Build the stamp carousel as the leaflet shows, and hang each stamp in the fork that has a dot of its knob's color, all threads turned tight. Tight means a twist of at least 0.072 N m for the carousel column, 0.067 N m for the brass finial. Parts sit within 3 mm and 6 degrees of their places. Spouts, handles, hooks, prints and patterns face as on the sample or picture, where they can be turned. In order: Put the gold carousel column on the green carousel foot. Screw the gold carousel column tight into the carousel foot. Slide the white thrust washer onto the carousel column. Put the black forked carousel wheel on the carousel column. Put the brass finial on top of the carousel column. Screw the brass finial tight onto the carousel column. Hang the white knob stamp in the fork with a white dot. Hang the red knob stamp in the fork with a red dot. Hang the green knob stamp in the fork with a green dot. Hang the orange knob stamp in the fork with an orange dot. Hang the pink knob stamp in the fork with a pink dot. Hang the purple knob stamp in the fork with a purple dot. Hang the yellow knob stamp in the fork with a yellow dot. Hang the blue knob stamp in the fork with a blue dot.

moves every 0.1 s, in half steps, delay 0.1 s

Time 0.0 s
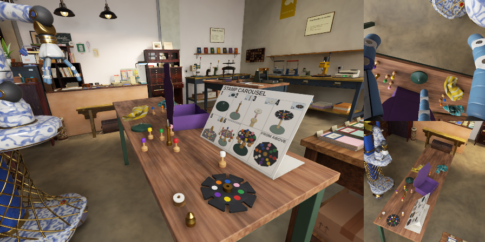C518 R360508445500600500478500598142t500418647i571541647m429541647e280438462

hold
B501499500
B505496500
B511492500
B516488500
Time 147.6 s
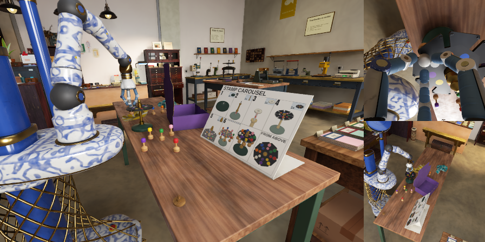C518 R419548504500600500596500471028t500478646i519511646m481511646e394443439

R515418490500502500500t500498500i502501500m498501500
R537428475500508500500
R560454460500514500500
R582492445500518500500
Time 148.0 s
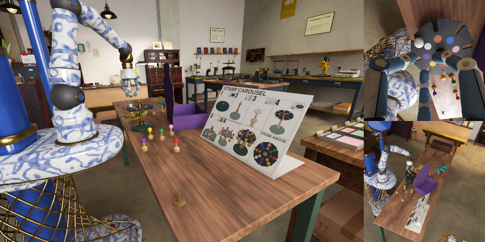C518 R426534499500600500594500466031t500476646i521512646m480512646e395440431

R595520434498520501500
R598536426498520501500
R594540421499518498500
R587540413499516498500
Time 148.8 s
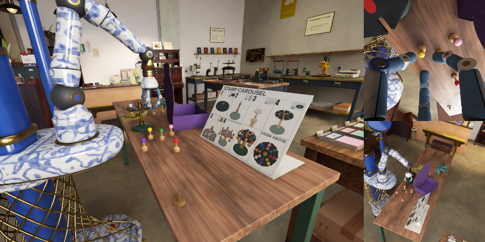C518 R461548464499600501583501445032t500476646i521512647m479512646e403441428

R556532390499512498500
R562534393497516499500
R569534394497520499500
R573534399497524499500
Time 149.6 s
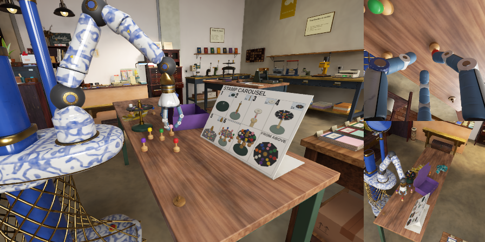C518 R488562423500600500564501424032t500476646i521512647m479512646e425449432

R519534482
R505520496
R500506500
R498500501500500500500
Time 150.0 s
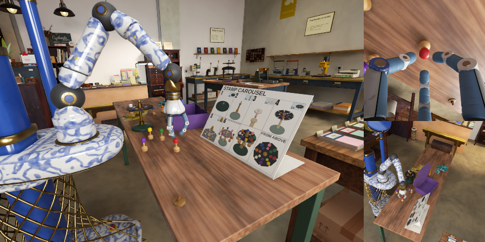C518 R491567421500600500563500422032t500476646i521512647m479512646e430451433

hold
hold
R500508500
R502516499t500502500i498499500m502499500
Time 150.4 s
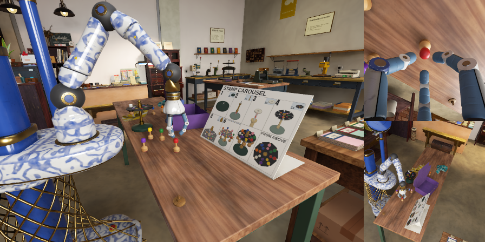C518 R490567421500600500563500422032t500476646i521512647m479512646e430451433

R502526499t500503499i496498499m503498499
R500528500t500502500i498499500m501499500
R500526500t500502499i497498499m502499499
R500520500t500505499i494496498m506497498
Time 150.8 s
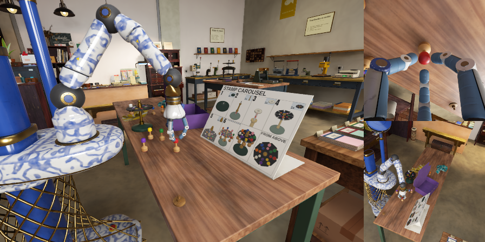C518 R491573421500600500563500422027t500479646i518510646m481511646e434454434

R500512500t500499501i501501501m500500501
Rt500498501
hold
Rt500502500i498499500m501499500
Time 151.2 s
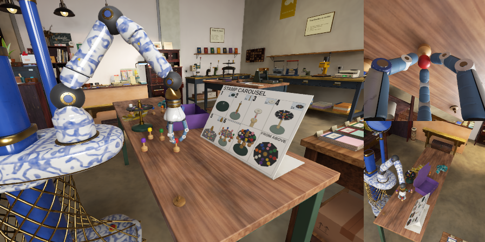C518 R491574421500600500563500422027t500478647i518511647m482511647e435454434

Rt500505500i495497500m504498500
hold
Rt500505500i495497500m504498500
Rt500501500i499499500m504497500
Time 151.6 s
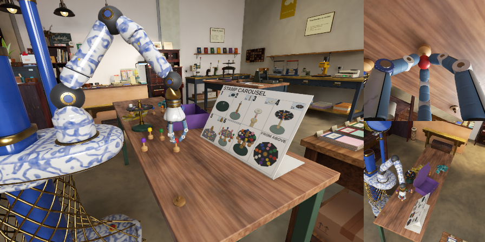C518 R491574421500600500563500422019t500483647i515509647m485509647e435454434

Rt500502499i496498498m503498499
Rt500505497i492495495m507496496
Rt500508496i489494494m509495494
Rt500506497i492495496m507496496
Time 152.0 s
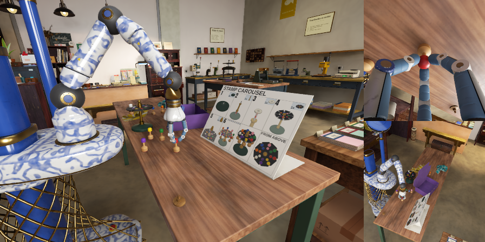C518 R491574421500600500563500422016t500483646i514508646m486508646e435454434

hold
hold
R496484501500504500500
R490466508500508500500
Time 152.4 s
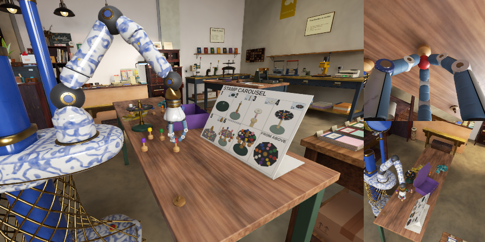C518 R491573421500600500562500421016t500483646i514508647m486508646e434454434

R468454527500524500500
R443450548500542500500
R423450566500558500500
R412450579500564500500t500507497i491495495m508495496
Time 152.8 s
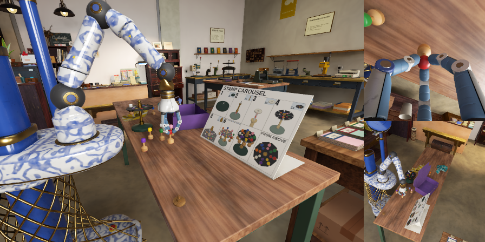C518 R480563430501600500539500408016t500483646i514508647m486508646e419447435

R411452586501564502500t500508496i490494494m509495495
R414456589501562502500t500509496i489494494m510494495
R421460595499556503500i490494495
R428464603499550503500
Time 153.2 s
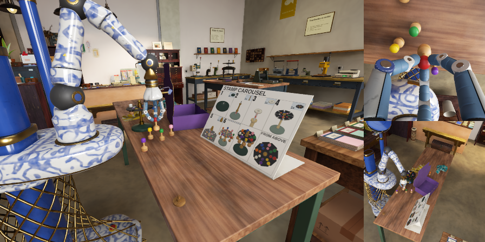C518 R462554448501600500496500400016t500483646i513508646m486508646e402441428

R436468608501546502500
R444472605503544501500
R453482591503534501500e479504523
R463492572501522502500
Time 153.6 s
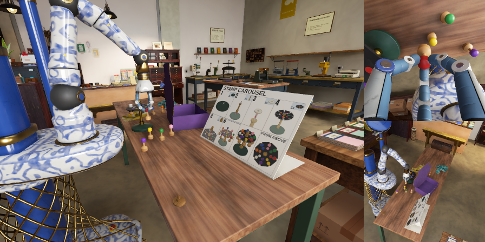C518 R450549469501600500467500406016t500484646i513508646m486508646e396440429

R473500553501510502500t500507497i492494496m508495496
R482502537t500506498i493495497m507496497
R490502519
hold
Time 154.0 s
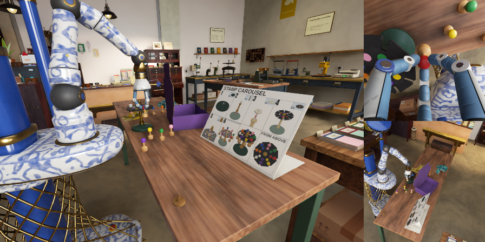C518 R446549477500600500463500407017t500483646i514508647m486508646e394441433

R500500500i493495496
hold
R499500503
R495502508
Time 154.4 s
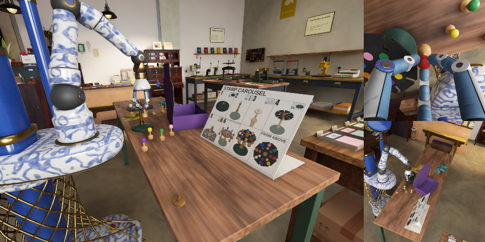C518 R446549478500600500463500407016t500483647i514508647m486508646e394441433

R491504516
R487504522
R487502527
R487500527
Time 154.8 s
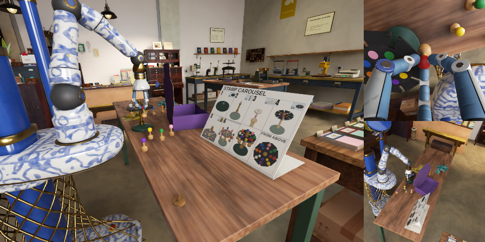C518 R443550482500600500463500407016t500483647i514508647m486508646e393442436

R488502524
R491506516
R495508508t500505498i495496497m505497497
Rt500502499i498499499m502499499
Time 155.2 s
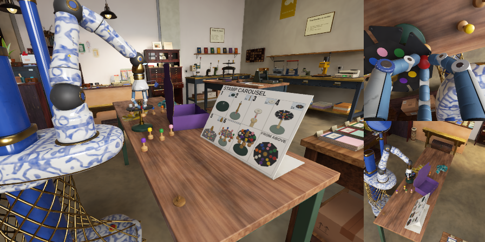C518 R441551486500600500463500407017t500483647i514508647m486508646e393443439

R500502500t500499500i501500500m499500500
Ri501501500m499501500
Rt500498500i501501500m498501500
Rt500498500i502501500m498501500
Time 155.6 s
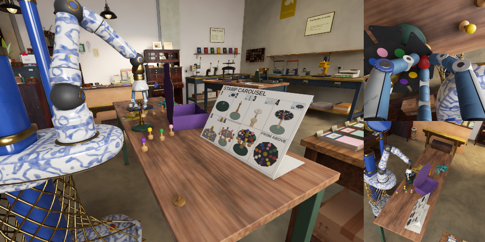C518 R441551486500600500463500407020t500481647i515509647m484509646e393443439

Rt500496500i504502500m497502500
Ri504502500m497502500
hold
hold
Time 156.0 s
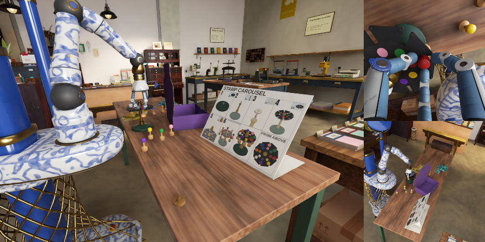C518 R441551486500600500463500407028t500478647i519511647m481511646e393443439

hold
hold
R500484500
R501470497500498500500t500499500i501501500m498501500
R508466488500490500500
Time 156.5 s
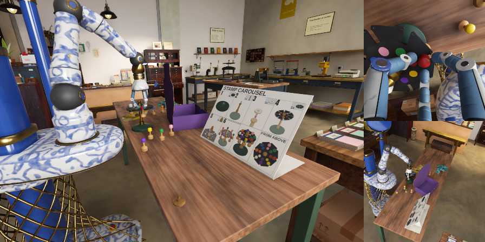C518 R442548486500600500463500407029t500477647i520511647m481511646e393442437

R520474475500478500500t500499500
R537494456500460500500
R551514438500442500500
R560530428500430500500
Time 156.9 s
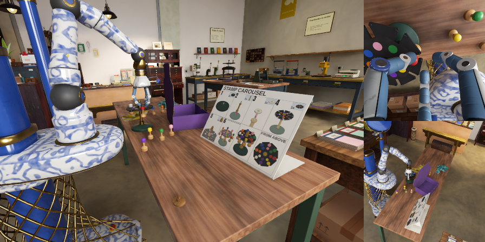C518 R448546477500600501489500401032t500476647i520512647m479512647e396441432

R565536424499424498500
R567540423499420498500
R564540428499420498500
R559544437497426499500
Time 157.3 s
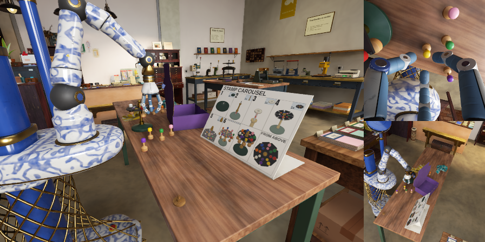C518 R462554462500600501543501410032t500476647i520512647m479512647e403443435

R550544446497434499500
R535540463499454498500
R521532477502476499500
R508530488500490500500
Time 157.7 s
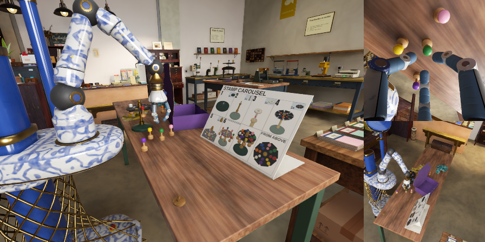C518 R470563453500600500571500430032t500476647i520512647m479512647e412446439

R503528497
R500516500
hold
hold
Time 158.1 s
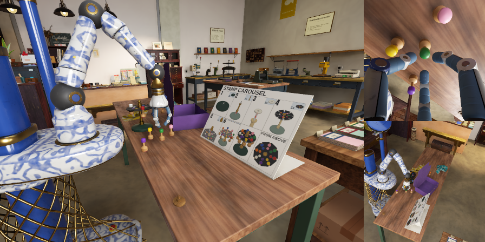C518 R470567453500600500572500431032t500476647i520512647m479512647e414447441

R498500501
R498502501
R500508500
R502516499t500502500i499499500m502499500
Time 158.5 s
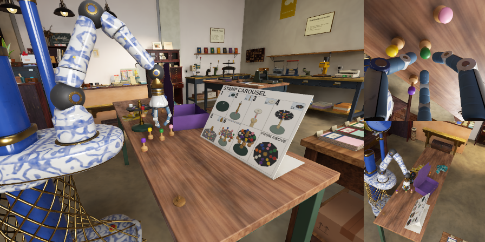C518 R470567453500600500572500431032t500476647i520512647m479512647e414447441

R502526499t500504499i496497498m504498499
R502530499t500501500i499499500m502499500
R500526500
R500520500
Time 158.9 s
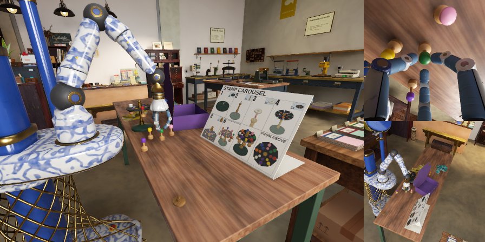C518 R471573453500600500572500431027t500478647i519511647m481511646e417450444

hold
R500504500
hold
Rt500505500i495497500m504497500
hold
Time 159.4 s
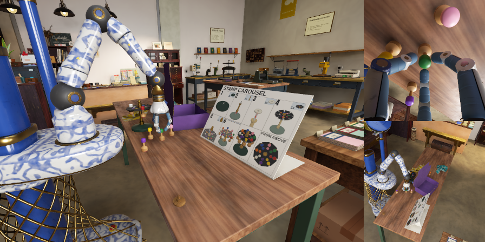C518 R470574453500600500572500431026t500479647i518510647m482511647e418450444

Rt500505500i495497500m504497500
Rt500505500i495497500m504498500
Rt500501499i498499499m501500499
Rt500504498i494497497m505497497
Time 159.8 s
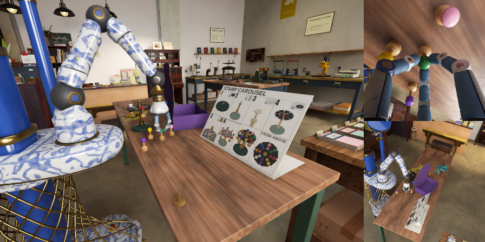C518 R470574453500600500572500431018t500483647i515508648m485509647e418450444

Rt500507496i490494494m509495495
Rt500509496i488493493m511493494
Rm511494495
hold
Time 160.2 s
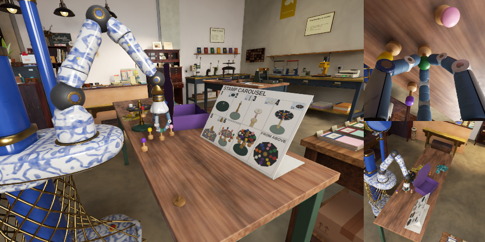C518 R470574453500600500572500431016t500484646i514508646m485508646e418450444

hold
R501484497
R503468490
R507452469
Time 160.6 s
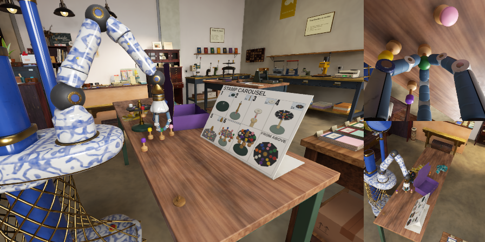C518 R471571452500600500572500431016t500484646i514507646m486508646e417449442

R516444447500498500500
R526436423500496500500
R533432408500496500500e486480452
R541428405500494500500
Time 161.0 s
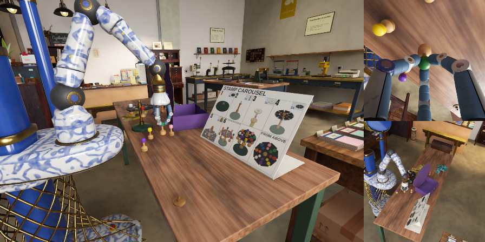C518 R476558437500600501573500432016t500484646i514507646m486508646e413444432

R545426410498494501500
R552426412498494501500
R554426413498496501500
R554426413498496501500
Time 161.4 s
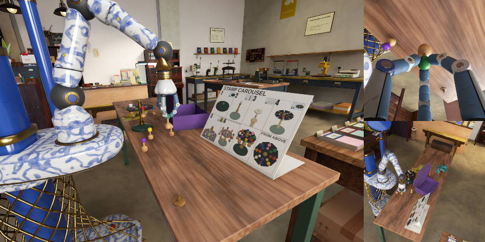C518 R486543419500600501576500435016t500484646i514507646m486508646e414443426

R552426413
R552430418500498500500
R549436426499498498500
R537454445i489495495
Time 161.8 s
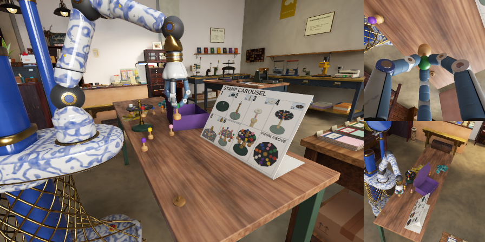C518 R496528402500600501577500436016t500484646i514507646m486508646e421445423

R521472466498498501500
R511488483
hold
hold
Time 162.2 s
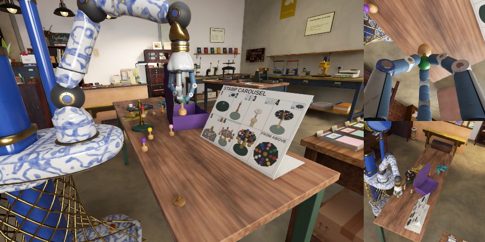C518 R499524397499600500578500437016t500484646i514508647m486508646e424446422

hold
B500501500
B499504500
B497510500
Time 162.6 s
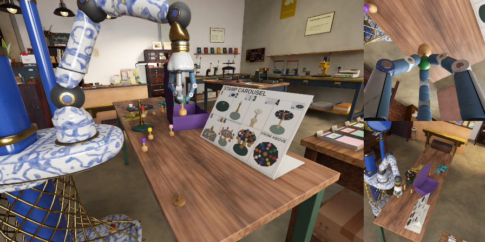C518 R499524397500600500578500437016t500484646i514508647m486508646e424446423

R499498503 B495515500
B494520500
B493525500
B492530500
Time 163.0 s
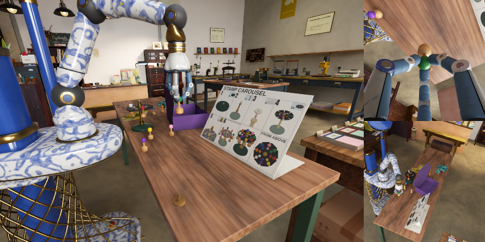C518 R495524405500600500578500437016t500484646i514508647m486508646e419446430

B490534500
B489537499
B488540499
B487543500
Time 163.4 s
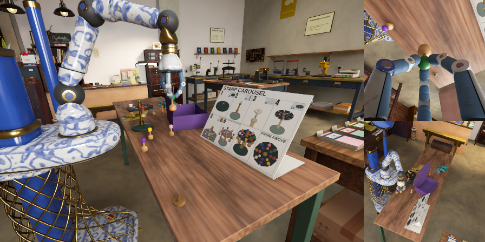C518 R487524418500600500578500437016t500484646i514508647m486508646e412446444

B486546500
B486548500
B486549500
B486549500
